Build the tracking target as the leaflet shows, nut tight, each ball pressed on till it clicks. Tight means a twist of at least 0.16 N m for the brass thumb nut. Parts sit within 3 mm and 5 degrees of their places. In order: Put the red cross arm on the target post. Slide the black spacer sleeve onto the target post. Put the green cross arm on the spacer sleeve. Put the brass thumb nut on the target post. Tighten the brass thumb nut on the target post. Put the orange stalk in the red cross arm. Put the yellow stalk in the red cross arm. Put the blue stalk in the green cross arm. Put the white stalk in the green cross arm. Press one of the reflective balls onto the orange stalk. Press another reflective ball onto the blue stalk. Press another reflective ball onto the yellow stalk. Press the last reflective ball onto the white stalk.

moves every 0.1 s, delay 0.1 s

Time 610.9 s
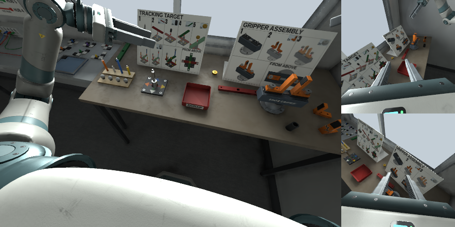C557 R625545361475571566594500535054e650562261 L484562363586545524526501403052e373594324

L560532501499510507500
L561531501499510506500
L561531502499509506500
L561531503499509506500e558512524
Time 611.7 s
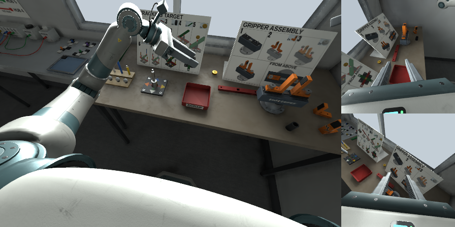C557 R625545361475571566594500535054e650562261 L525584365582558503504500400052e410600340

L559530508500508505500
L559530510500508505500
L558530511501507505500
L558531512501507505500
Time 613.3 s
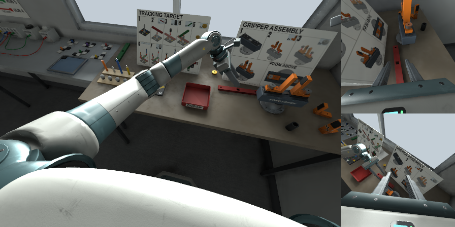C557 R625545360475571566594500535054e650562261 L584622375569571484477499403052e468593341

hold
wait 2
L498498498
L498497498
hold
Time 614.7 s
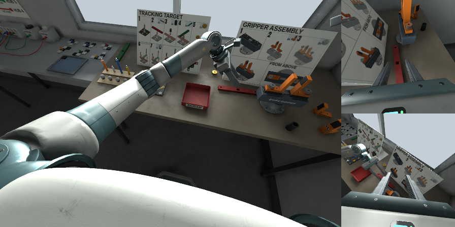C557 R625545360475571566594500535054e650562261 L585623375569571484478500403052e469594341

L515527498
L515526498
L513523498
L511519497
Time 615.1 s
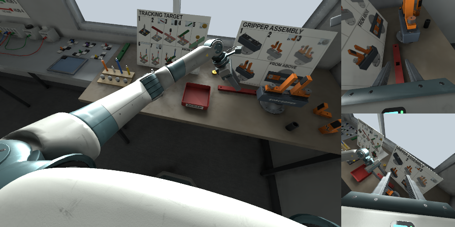C557 R625545360475571566594500535054e650562261 L590631375569571484478499402052e474595338

L508515497
L505509497
hold
hold
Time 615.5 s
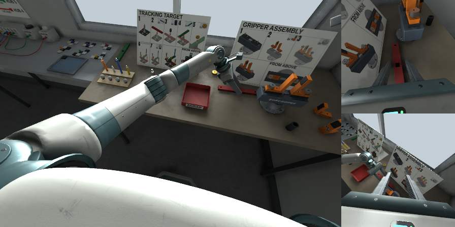C557 R625545360475571566594500535054e649562261 L593637374569571484478499402052e476596336

hold
hold
L499498499501499500460
L499498500500499500460
L498499499500500500469
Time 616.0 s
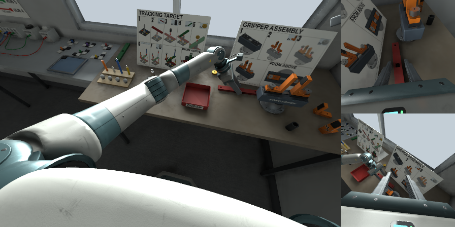C557 R625545360475571566594500535054e650562261 L593637374569571485479500402029e476596336

hold
hold
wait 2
L498490500
L496481501
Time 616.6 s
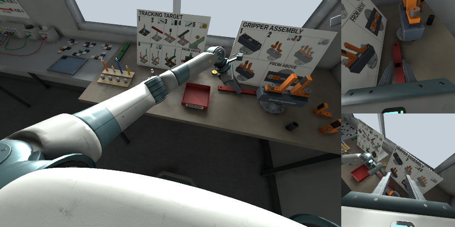C557 R625545361475571566594500535054e650562261 L593637374569571485479500402030e476596336

L488472506
L478468511
L463466518500501499500e477492513
L452465522
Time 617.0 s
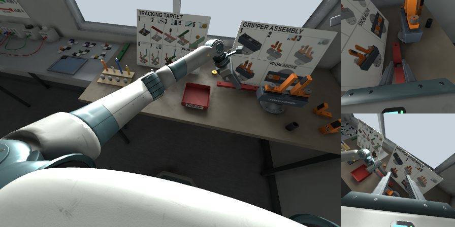C557 R625545360475571566594500535054e649562261 L587627378569571485479500402030e471593340

L444466523
L440468521
L438469517500501500500
L436470512
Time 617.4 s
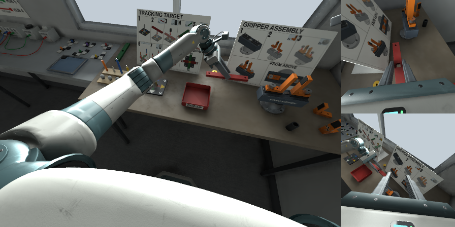C557 R625545360475571566594500535054e650561261 L568617386569571485478500402030e456591345

L435470508
L434470504e453498505
L434472499499501500500e452498503
L433473496e452499501
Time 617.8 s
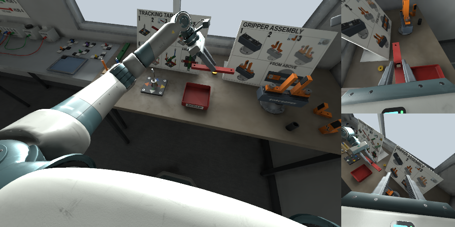C557 R625545360475571566594500535054e650562261 L549608388569571485478500402030e443590348

L432476494499502500500
L432478494
L431480493
L431482492
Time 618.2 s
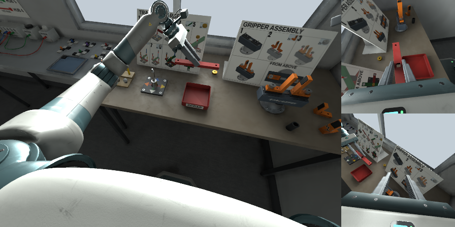C557 R625545360475571566594500535054e650561261 L524600387569571484477500403030e421590347

L430484493500501500500
L430486494
L429489495
L429492496
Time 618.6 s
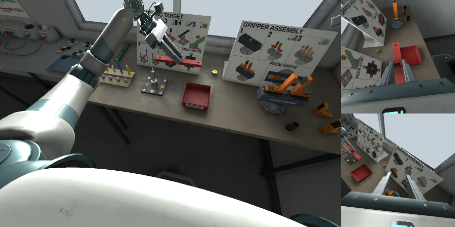C557 R625545360475571566594500535054e650561261 L501595386568571484476500403030e403588343

L430497498499501500500
L434501499e463500482
L445508500
L459512501500501500500
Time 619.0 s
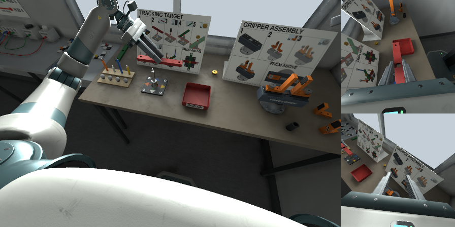C557 R625545360475571566594500535054e650562261 L480595386568571483476500403030e389588337

L476518500
L489519500
L496515499
hold
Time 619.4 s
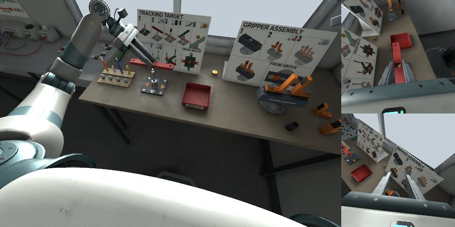C557 R625545360475571566594500535054e650562261 L474601386568571482475500403030e386590334

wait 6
L500498499
hold
hold
L501508497
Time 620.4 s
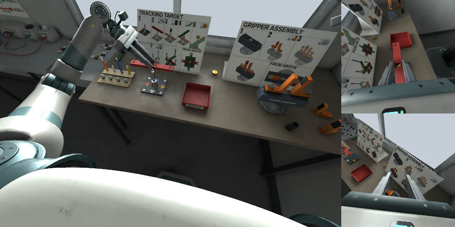C557 R625545360475571566594500535054e650562261 L474602386568571482475500403030e385591334

L501516496
L501520496
L500517498
L500515498
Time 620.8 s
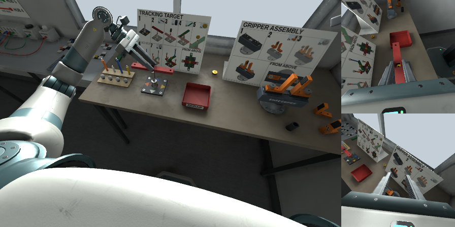C557 R625545360475571566594500535054e650562261 L474607386568571482475500403030e385593333

L500515499
L500520499
L500529498
L500532498
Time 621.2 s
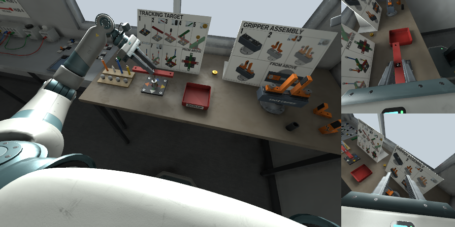C557 R625545360475571566594500535054e650562261 L474614386568571483475500403030e385596330

L500531498
L500526498
L500519498
hold
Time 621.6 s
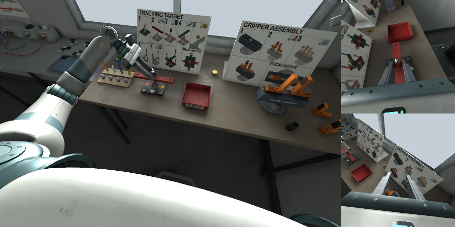C557 R625545360475571566594500535054e650562261 L474623386568571482475500403030e385600328

L500504498
hold
hold
hold
L499499499
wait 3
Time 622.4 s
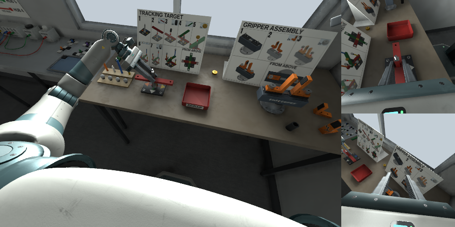C557 R625545361475571566594500535054e650562261 L474625386568571482475500403030e385601328

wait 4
L499499499500500500522
hold
hold
L500499499
hold
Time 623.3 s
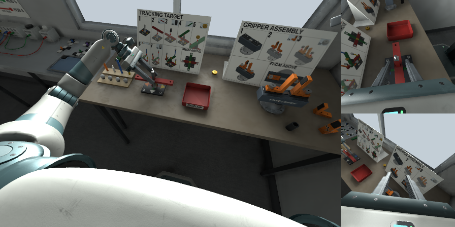C557 R625545361475571566594500535054e650562261 L474625386568571482475500403052e385600328

hold
R500508491 L492492500
R502517481500501500500 L484484502
R505527466500502500500 L474475505500497500500
R507532455500503500500 L470470508500494500500
R512536448500504500500 L468475514500490500500
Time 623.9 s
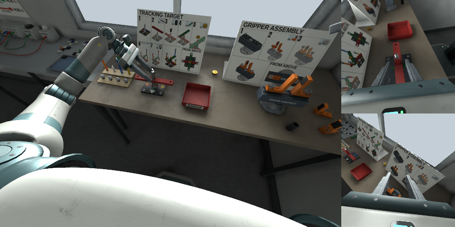C557 R626551354476571567594500533054e654566249 L468620387568571483477500403052e381597327

R515538447499505500500 L469483521500487500500
R519538453499505500500e513488415 L473493528500484500500
R522539460498506500500e510463412 L477499533500482500500
R523543466498507500500e505444413 L480502538500481500500
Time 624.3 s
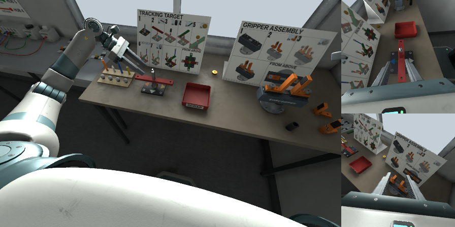C557 R632564338481571568596500527054e658564220 L459615395570571494492500400052e376594326

R522550470498508500500e498432423 L482500541501479500500
R517557473499510500500 L483497542501478500500
R511560474499511500500 L483495541501477500500
R505562472499512499500 L481495540501477500500
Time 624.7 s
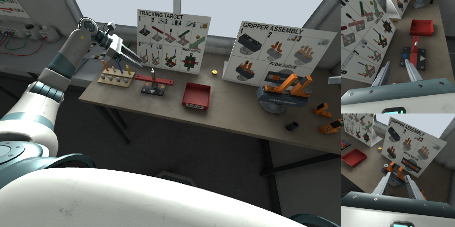C557 R639582328488572568598500518054e657541197 L453615409570571511516500401052e375593327

R499562470498513500500 L480496538501477500500
R494561467498515500500 L480498535501477500500
R490560466498516500500 L479500533501476500500
R489557467498516500500 L479502530501477500500
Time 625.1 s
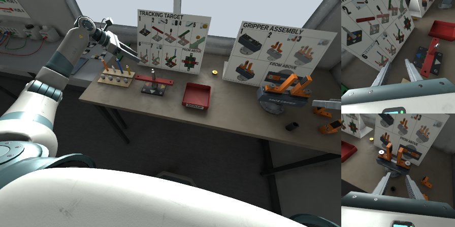C557 R639603319499574568600500501054e654531192 L447614422564571529541500409052e375592326

R489553471498516500500 L480502527501479500500
R492545478498514500500 L483502521500482500500
R495535487499512500500 L487501516500486500500
R498523494499508500500 L492500510500491500500
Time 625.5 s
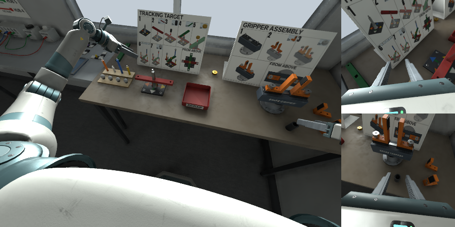C557 R635621310511575565599500484054e656538193 L441615431556571543561500421052e374592326

R498512498
L498499501
hold
R500499499
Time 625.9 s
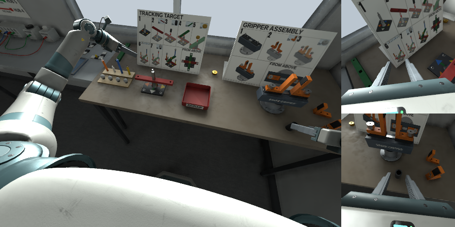C557 R635625309514576564598500479054e656540194 L439616433553571546566500425052e374592326

hold
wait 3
R499499498
hold
hold
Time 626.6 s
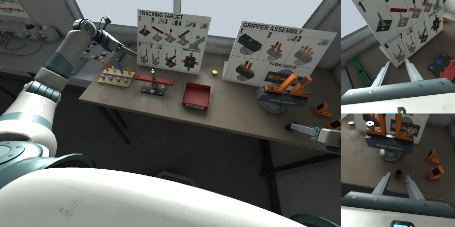C557 R635625309514576564598500479054e656540194 L439616433553571546566500425052e374592326

hold
hold
R500498499
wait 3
R502508505
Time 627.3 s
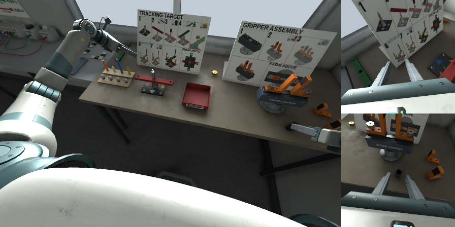C557 R635625309514576564598500479054e656540194 L439616433553571546566500425052e374592326

R504516512
R505522516
R505522517
R503520515
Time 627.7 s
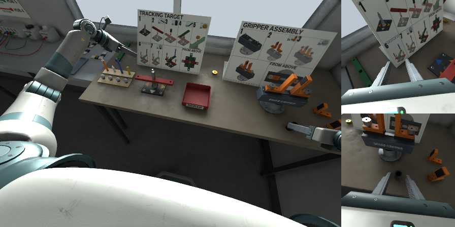C557 R636631313514576564598500479054e657547198 L439616433553571546566500425052e374592326

R502517513
R501510508
R501505504
hold
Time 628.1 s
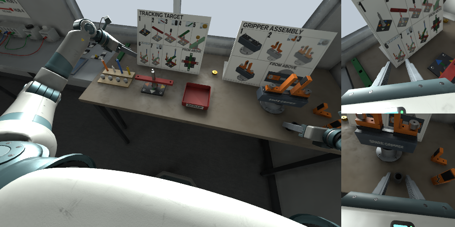C557 R637636317514576564598500479054e658553201 L439616433553571546566500425052e374592326

hold
hold
R499499499500500500460
R499499499500500500460
R499498499501500500460
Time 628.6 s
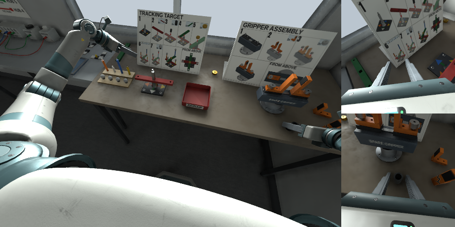C557 R637636317514576564598500479042e658553201 L439616433553571546566500425052e374592326

R500498499501500500490
R500499499500500500490
R500499499500500500490
hold
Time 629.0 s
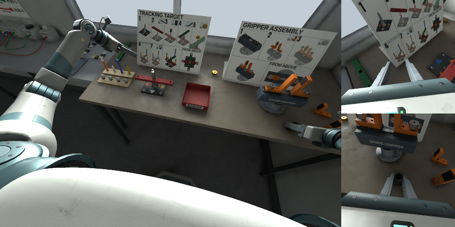C557 R637636317514575564598500479028e658553201 L439616433553571546566500425052e374592326

hold
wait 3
R498491499
R496482500500498500500
R485476503500494500500
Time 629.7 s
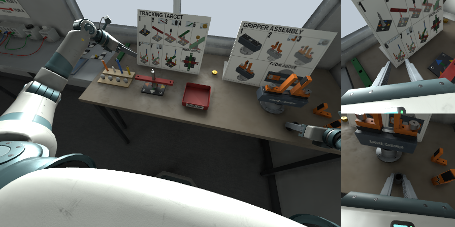C557 R637634317514575564598500479028e658552200 L439616433553571546566500425052e374592326

R471475506500490500500
R454477511500486500500
R441480516500483500500
R432484520500481500500
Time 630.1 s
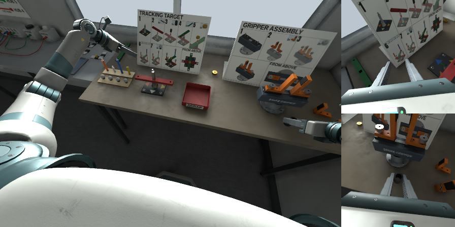C557 R624626321505576565600500493028e658555203 L439616433553571546566500425052e374592326

R429486522500481500500
R429488523501481501500
R430489524501482501500
R430489526501482500500e490544558
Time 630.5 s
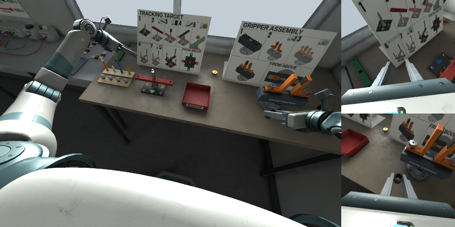C557 R601622329490575565599500515028e657570216 L439616433553571546566500425052e374592326

R431489528500483500500e486542565
R432489530500484500500e481537570
R433489531500485501500e476533572
R434488532500485500500e473527573
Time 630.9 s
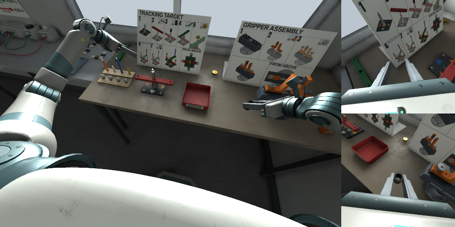C557 R578619339478575562594500534028e652583239 L439616433553571546566500425052e374592325

R435487532500486500500e470522572
R436485533501486500500e466516571
R436484533501487500500e463511569
R437483533501488500500
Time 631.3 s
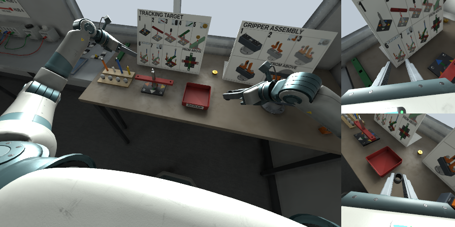C557 R559615350469575558588500547028e645588257 L439615433553571546566500425052e374592325

R437482532500488500500
R437481531500489501500
R437481530500490501500
R437480530501491500500
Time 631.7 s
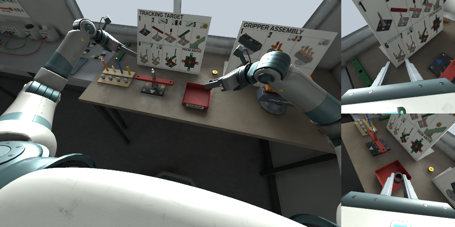C557 R535609362461576552580501560028e628590284 L439616433553571546566500425052e374592325

R437480529501491500500
R436480527501492500500
R436480526501492500500
R435480524501493501500
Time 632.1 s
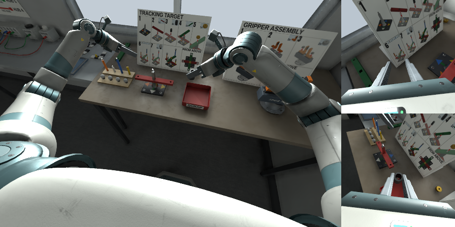C557 R514603373456576548574500567028e611586301 L439616433553571546566500425052e374592325

R435481523501494501500
R434483522501494501500
R434485521501495500500
R435489519501496500500
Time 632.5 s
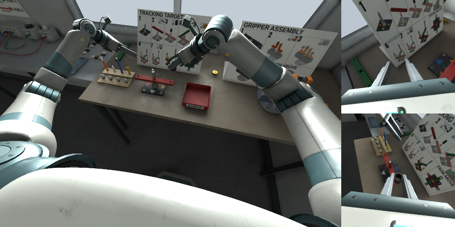C557 R492598381452575545569500573028e592581314 L439616432553571546566500425052e374592325

R438492517501497500500
R449499514
R462506509501498501500
R479514505
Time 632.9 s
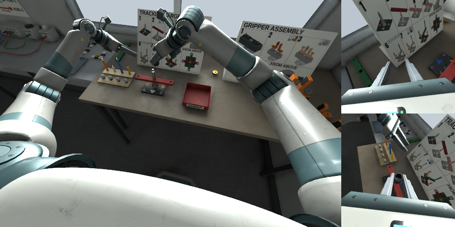C557 R473597387451576543566500575028e576578320 L440616432553571546566500425052e375592325

R491518502
R498514500
R500507498500500500500
hold
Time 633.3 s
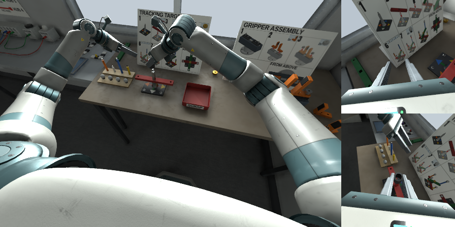C557 R471602387450575543566500575028e574581319 L440616432553571546566500425052e374592325

hold
hold
R501499499
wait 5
R502498499
hold
hold
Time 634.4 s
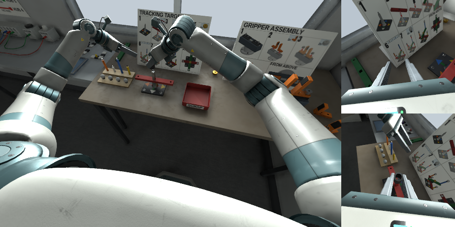C557 R471602387450575543566500575028e574581319 L440616432553571546566500425052e374592325

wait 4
R500499498
hold
hold
hold
R501508499
R501516499
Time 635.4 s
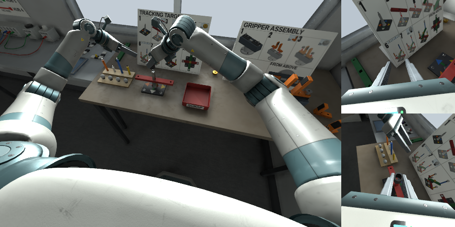C557 R471603387450575543566500575028e574581319 L440616432553571546566500425052e374592325

R501520499
R501517499
R501516499
R501519498
